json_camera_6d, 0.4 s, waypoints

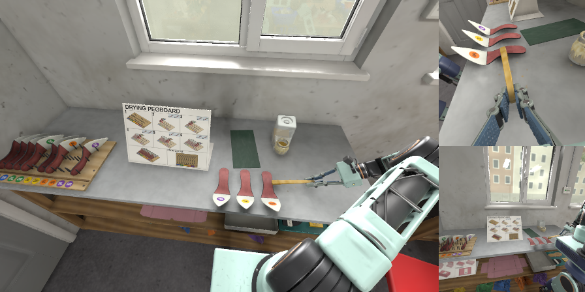R 412 164 813, -80 33 51, 4 -80 59, 13. Base. Head 6 49. Camera 762, 0 -66 -75
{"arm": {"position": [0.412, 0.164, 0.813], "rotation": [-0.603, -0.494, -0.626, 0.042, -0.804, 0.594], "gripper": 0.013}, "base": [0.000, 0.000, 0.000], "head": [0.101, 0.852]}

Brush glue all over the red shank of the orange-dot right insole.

{"arm": {"position": [0.361, 0.161, 0.814], "rotation": [-0.608, -0.492, -0.623, 0.044, -0.804, 0.593], "gripper": 0.009}, "base": [0.000, 0.000, 0.000], "head": [0.098, 0.850]}
